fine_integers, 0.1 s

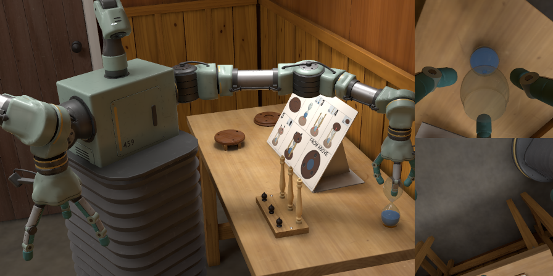R 361 -376 1119, 0 0 -100, 0 100 0, 142, tips 0 -82 147, 71 41 147, -71 41 147. L 590 505 935, 0 0 -100, 50 -87 0, 63, tips 0 39 146, 34 -20 147, -34 -20 147. Base. Camera 1205 -746 1710, -68 61 -42, 69 72 -6
36057,-37612,111907,2,-31397,-25,14210,0,-8184,14667,7071,4081,14674,-7072,4082,14673,59048,50463,93509,-30332,-8090,26,6296,0,3922,14650,3438,-1992,14660,-3424,-1966,14671,0,0,0

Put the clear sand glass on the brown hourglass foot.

36058,-37632,111892,2,-31395,-27,14210,0,-8180,14669,7068,4079,14675,-7068,4079,14675,59009,50476,92896,-30339,-8091,8,5373,0,3413,14650,3031,-1688,14660,-2967,-1714,14671,1,-12,-2
